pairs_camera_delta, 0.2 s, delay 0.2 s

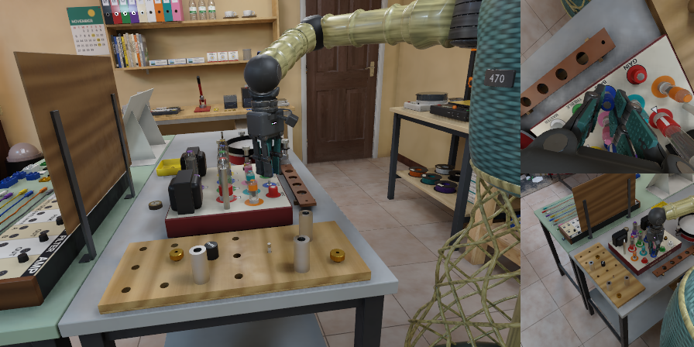R 21 -15 824, 7 94 34, -71 28 -65, 18. Base. Camera 361, -6 -94 -33

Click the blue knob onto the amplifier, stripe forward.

position x=+0 y=+2 z=+0 grip=-9 | base forward=+0 left=+0 turn_left=+0.0
